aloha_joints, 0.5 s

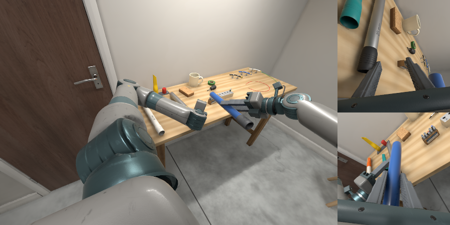R joints 89 -15 -98 54 145 -40 173, 571 425 992, -22 84 -49, 64 -26 -73, 31. L joints 30 75 -54 133 1 -99 2, 530 566 896, 61 67 -42, 41 19 89, 61. Torso joints 658. Camera 92 79 1393, 34 68 -65, 90 -44 0
[0.520, 1.303, -0.942, 2.320, 0.011, -1.719, 0.033, 0.48, 1.546, -0.265, -1.706, 0.944, 2.526, -0.700, 3.023, 0.24, 0.658]

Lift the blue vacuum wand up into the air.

[0.623, 1.367, -0.910, 2.269, 0.403, -1.768, -0.342, 0.49, 1.547, -0.266, -1.706, 0.943, 2.527, -0.701, 3.024, 0.00, 0.658]
